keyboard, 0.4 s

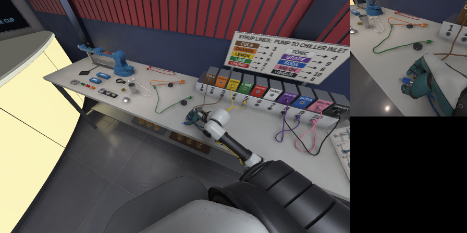R 80 553 435, -58 82 1, 1 0 100, 16, tips 15 25 124, 15 69 126, 6 43 74, -10 40 66, -21 40 59. Base. Head -25 48. Camera 600, 1 76 65, 100 -1 0

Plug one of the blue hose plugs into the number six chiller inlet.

> f10 w7 e1 l3
